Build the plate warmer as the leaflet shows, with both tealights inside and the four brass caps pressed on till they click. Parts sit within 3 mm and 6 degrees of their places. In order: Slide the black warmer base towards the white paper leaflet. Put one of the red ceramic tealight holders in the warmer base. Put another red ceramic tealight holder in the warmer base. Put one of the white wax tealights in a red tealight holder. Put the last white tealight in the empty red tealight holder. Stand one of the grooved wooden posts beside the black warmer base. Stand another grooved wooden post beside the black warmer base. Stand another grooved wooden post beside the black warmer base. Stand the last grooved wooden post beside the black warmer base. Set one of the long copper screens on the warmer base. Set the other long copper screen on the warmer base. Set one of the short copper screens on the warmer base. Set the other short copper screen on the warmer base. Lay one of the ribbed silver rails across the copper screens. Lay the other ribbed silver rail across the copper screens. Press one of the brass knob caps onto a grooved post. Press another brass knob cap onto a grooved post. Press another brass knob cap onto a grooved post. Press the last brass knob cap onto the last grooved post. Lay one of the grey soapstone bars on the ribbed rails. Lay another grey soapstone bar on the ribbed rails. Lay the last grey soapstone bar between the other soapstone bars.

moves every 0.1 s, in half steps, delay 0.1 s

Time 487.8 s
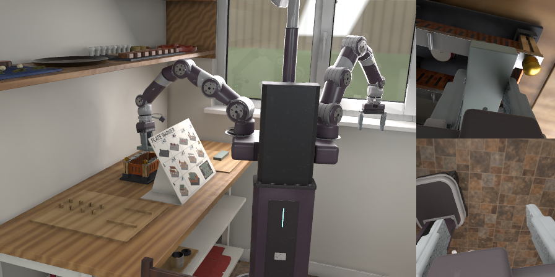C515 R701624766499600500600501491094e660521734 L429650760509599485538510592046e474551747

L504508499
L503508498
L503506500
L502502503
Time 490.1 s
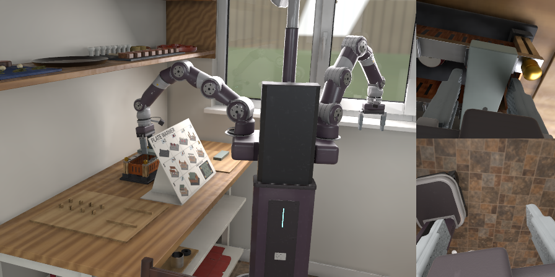C515 R701624766499600500600501491094e660521734 L430653761512599495538500592056e472552745

L510464527500512500500
L516476546501518502500
L522488558501524502500
L530494572501530502500
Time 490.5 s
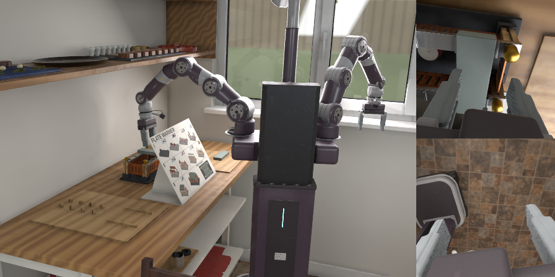C515 R701624766499600500600501491094e660521734 L431646766511599494545500589056e475548747

L536494580501534502503
L544498582504536502500
L551502581504538502500
L556506578504538502500
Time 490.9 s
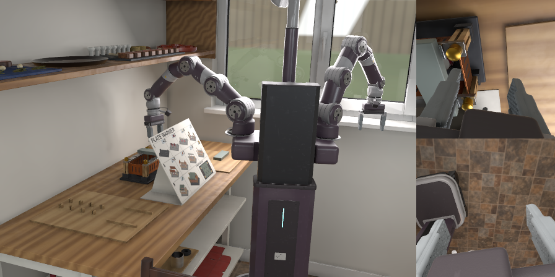C515 R701624766499600499600501491094e660521734 L438645783508599492565501576059e481548756

L559508576503538500500
L566508568503538500500
L572506562504536502503
L576506554506536501500
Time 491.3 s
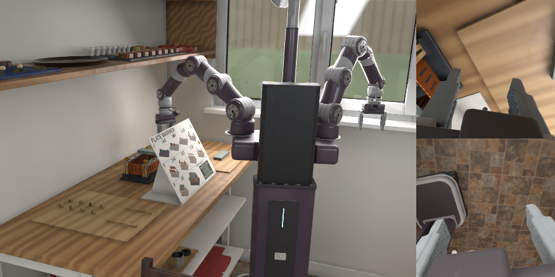C515 R701624766499600499600501491094e660521734 L449647797505600492582500558059e488548766

L581506548506538501500
L587506539504538499500
L591506531503538500500
L594506521503536500500
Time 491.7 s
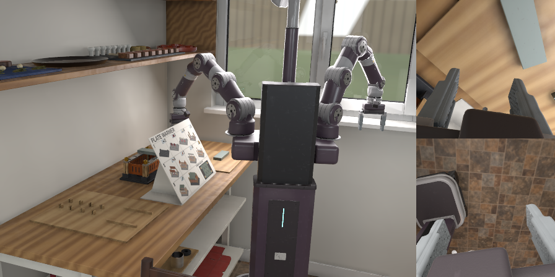C515 R701624766499600499600501491094e660521734 L465648808502600494594500534062e497545772

L595506515504536499500
L596506507504536499500
L596506497503538498500
L596506490503538498500
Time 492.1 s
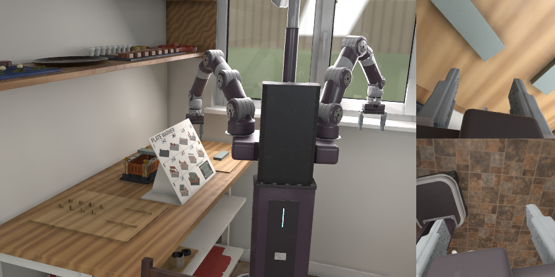C515 R701624766499600499600501491094e660521734 L487650813499600496600501504062e508541775

L595508488503538498500
L593512482503536498500
L586516480503534498500
L563520482503526498500
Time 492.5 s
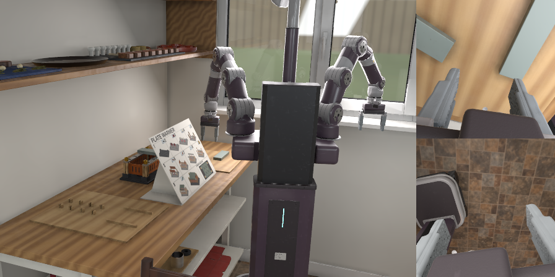C515 R701624766499600499600501491094e660521734 L508653811499600498597501477062e519538775

L539520486500516497500
L519514492500506497500
hold
hold
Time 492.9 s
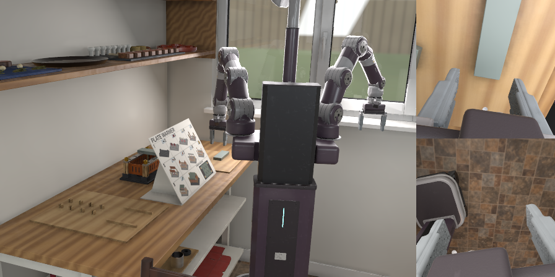C515 R701624766499600499600501491094e660521734 L517656809499600500593501464062e524538777

hold
hold
hold
L497500500
L496500498
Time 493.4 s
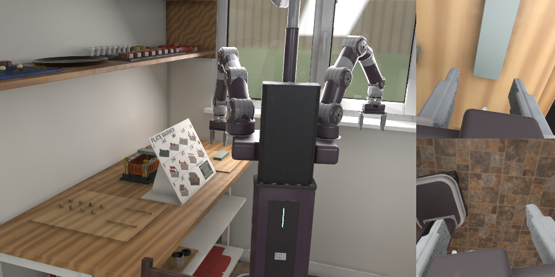C515 R701624766499600500600501491094e660521734 L518657809500600500593500464062e524539776

hold
hold
hold
L506510508
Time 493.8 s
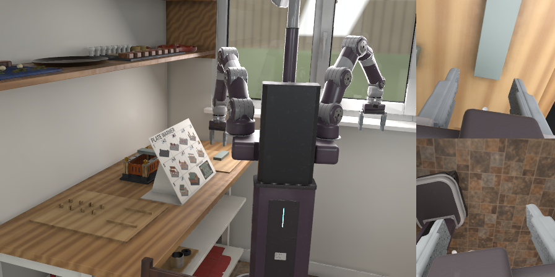C515 R701624766499600500600501491094e660521734 L517657809500600500593500464062e524539777

L512524521
L521530532
L524530537
L518532529
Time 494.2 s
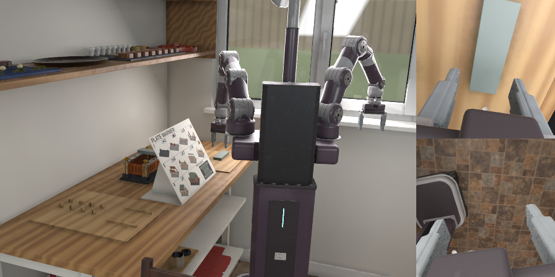C515 R701624766499600500600501491094e660521734 L520661813500600499593500464062e525543781

L510536517
L505542506
L500548500
L499542498
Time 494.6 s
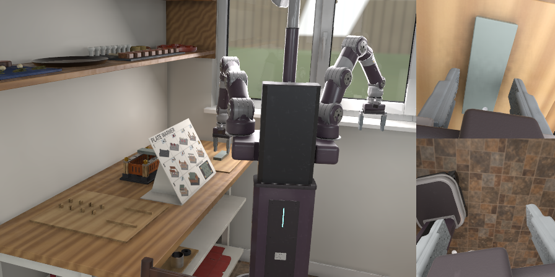C515 R701624766499600500600501491094e660521734 L523670818500600499593500464062e527550786

L499530498
L499514498
hold
hold
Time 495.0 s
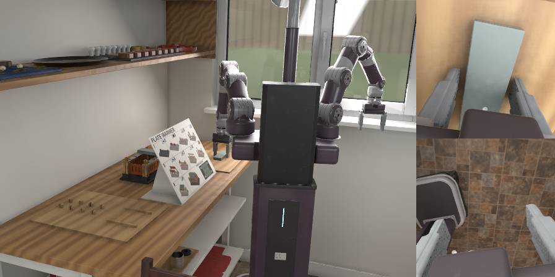C515 R701624766499600500600501491094e660521734 L522676818500600500593500464062e526556789

hold
L500500497500502500475
hold
hold
L499498498
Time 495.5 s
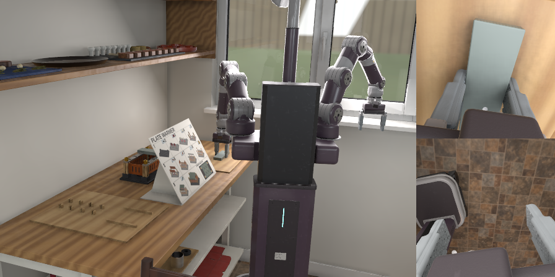C515 R701624766499600500600501491094e660521734 L522676817500600500593500464046e526556789

hold
hold
L499478498
L499454498
L497426500500498500500
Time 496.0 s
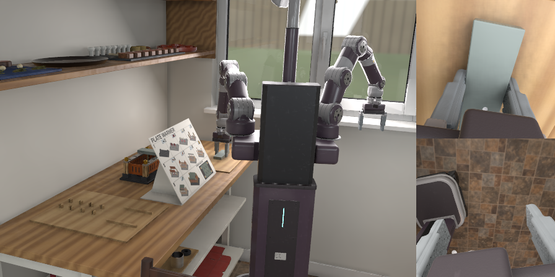C515 R701624766499600499600501491094e660521734 L522674817500600500593500463046e526555788

L493410500500496500500
L475410503500492500500
L453422507500488500500
L425440509501480502500
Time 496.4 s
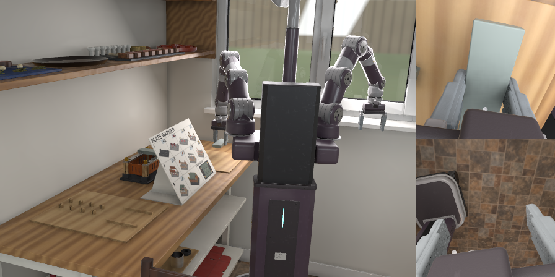C515 R701624766499600499600501491094e660521734 L519657818500600500594500467046e526543781

L404456510501472502500
L391472507500468503500
L386482503500468503500
L386490496501468504500
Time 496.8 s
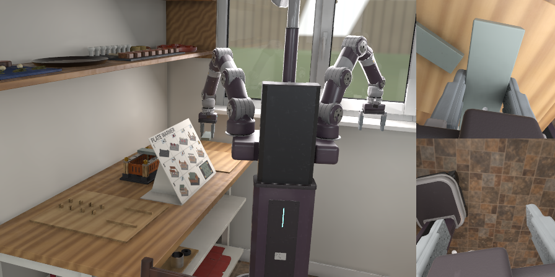C515 R701624766499600500600501491094e660521734 L503649819500600500599500483046e517540776

L385492491501466504500
L388492485501466504500
L388492477501466504500
L391492468501468504500
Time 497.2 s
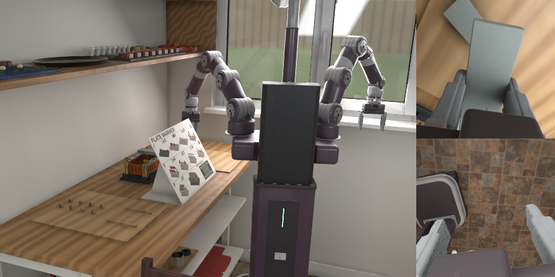C515 R701624766499600500600501491094e660521734 L476648817498600499599502510046e505543774

L394492458500468503500
L399492449500466503500
L402492440500466503500
L410492429498468504500
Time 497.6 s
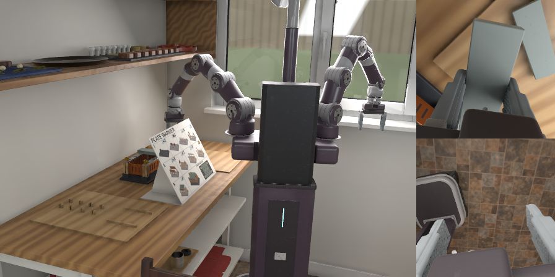C515 R701624766499600500600501491094e660521734 L457647810497600499595503530046e494547769

L418492421498468504500
L428492414500466503500
L435490406500466503500
L445490399498466504500
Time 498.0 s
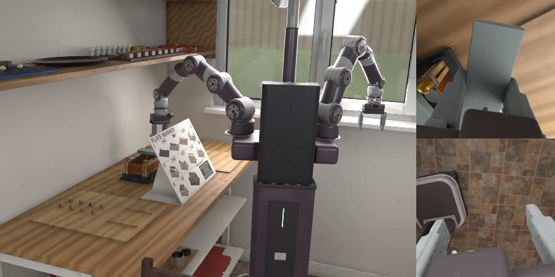C515 R701624766499600499600501491094e660521734 L438646792496600497584505554046e485548761

L453492393498468504500
L462494392497468502500
L469496392498468501500
L477496403498470501500
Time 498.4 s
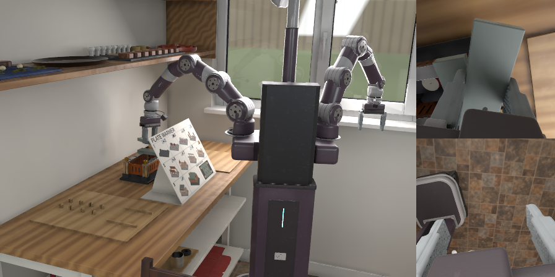C515 R701624766499600500600501491094e660521734 L429646771496600495569507572046e480545750

L484496413498474501500
L489498417497476502500
L492498414497476502500
L495498417498476501500
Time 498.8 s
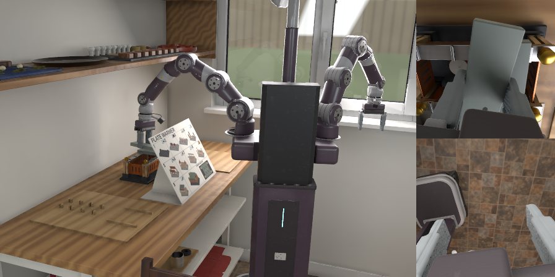C515 R701624766499600500600501491094e660521734 L425646752496600493554508584046e477544741

L495500425498478501500
L498502440498482501500
L501504453497486500500
L501510467497492500500
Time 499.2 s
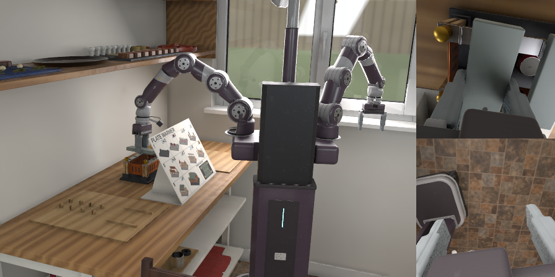C515 R701623766499600500600501491094e660521734 L424647738496600492541509591046e476543733

L502518479500494500500
L502514489
hold
hold
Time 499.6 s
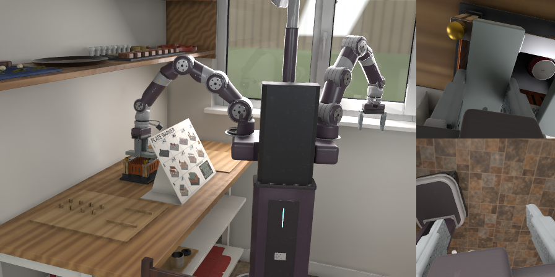C515 R701624766499600500600501491094e660521734 L424650734497600491538509592046e474545730

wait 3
L503496500
hold
hold
L503496500
hold
hold
L501500502498500501500
L501504502
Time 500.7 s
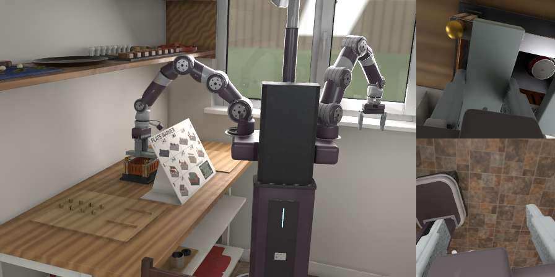C515 R701624766499600500600501491094e660521734 L425650734497600491538509592046e475544731

L501508502498500501500
L501508502
L501506502
L502502503
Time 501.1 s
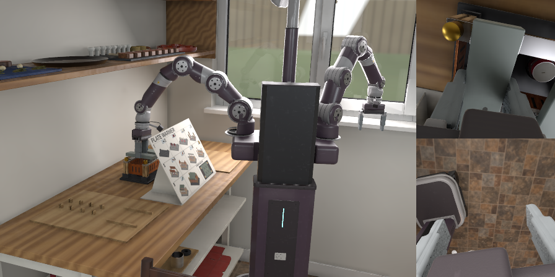C515 R701624766499600500600501491094e660521734 L424652735497599490538511592046e474546731

L504500505502500499500
L504500502509500496500
L502500499515500494500
L501500494514500495500
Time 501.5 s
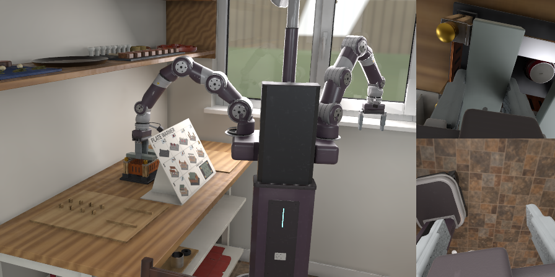C515 R701624766499600500600501491094e660521734 L425653736498600493538508592046e473546731

L501498494508500497500
L500500497
L502500499
L502500499
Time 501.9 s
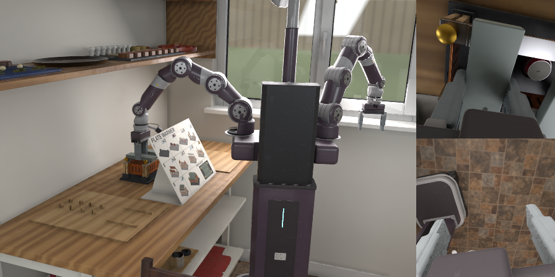C515 R701623766499600500600501491094e660521734 L425654735500600499538500593046e472547728

hold
L502496499
hold
L502498499500500500510
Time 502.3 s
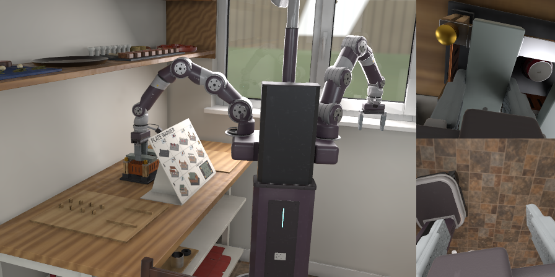C515 R701624766499600500600501491094e660521734 L424654735500600499538501593046e472548728

hold
L503498500
hold
hold
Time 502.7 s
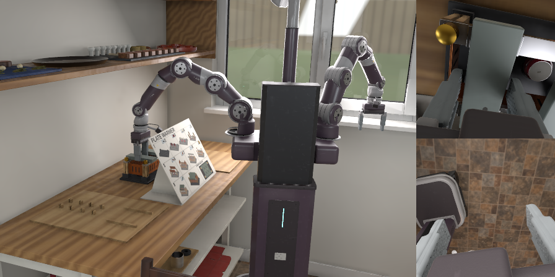C515 R701624766499600500600501491094e660521734 L425654735500600499538501593056e472548728

hold
L502482499
L501464502
L508460514
L513468532500502500500
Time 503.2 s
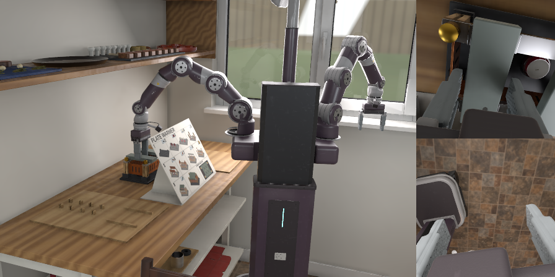C515 R701623766499600500600501491094e660521734 L425651735500600499538501593056e473545728

L522478558500504500500
L530484579500506500503
L535492590500506500500
L535496590502506499500
